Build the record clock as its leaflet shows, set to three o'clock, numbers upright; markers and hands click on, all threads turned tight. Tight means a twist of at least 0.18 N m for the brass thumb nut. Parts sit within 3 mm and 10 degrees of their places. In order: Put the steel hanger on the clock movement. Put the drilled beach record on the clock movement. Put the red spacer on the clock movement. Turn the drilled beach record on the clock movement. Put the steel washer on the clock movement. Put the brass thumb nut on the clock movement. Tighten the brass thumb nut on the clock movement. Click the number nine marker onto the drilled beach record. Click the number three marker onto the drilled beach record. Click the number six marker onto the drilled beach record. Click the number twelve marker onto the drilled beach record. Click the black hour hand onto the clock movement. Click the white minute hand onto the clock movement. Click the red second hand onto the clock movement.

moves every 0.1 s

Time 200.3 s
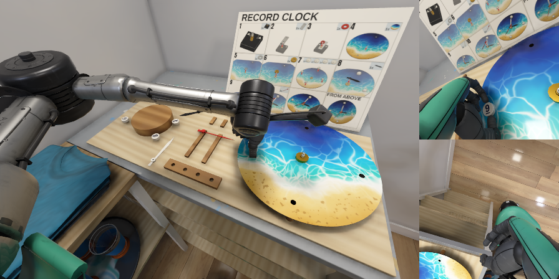C545 R600565248439541568528591470014t515532625i521562626m504562626r488561622l472564609e595548146 L519587327500600500485500401016t518475606i517432607m507455564r490458557l478459552e431529315 E523532

L500496500
L500494500m500501503r500500502l500500502
L500493500m500501506r500502503l500501504
L499494500m500501507r500503504
Lm499500506r500502504
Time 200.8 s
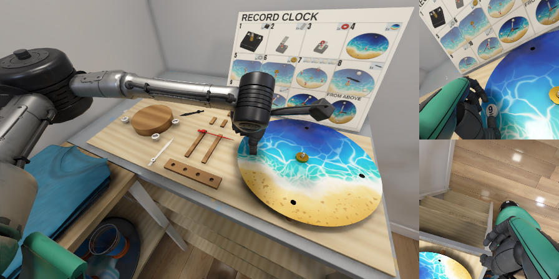C545 R600565248439541568528591470014t515532625i521562626m504562626r488561622l472564609e595548146 L519584327500600500485500401016t518475606i517432607m507457571r490460561l478460556e431528315 E523532

Lr500501503l500500502
Lm500500502
Lr500500502l500500502
Lt500495500i501505500m500500501r500499503l501501502
hold
Li501505500
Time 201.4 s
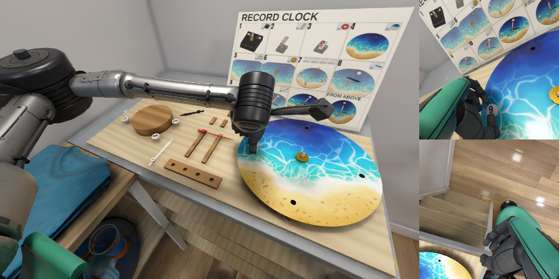C545 R600565248439541568528591470014t515532625i521562626m504562626r488561622l472564609e595548146 L519584327500600500485500401009t518471606i518436608m506457574r491460566l479461559e431528315 E523532

Li500505500
Lt500499500i500505500
Lt500498500
Lt500497500
Li500501500
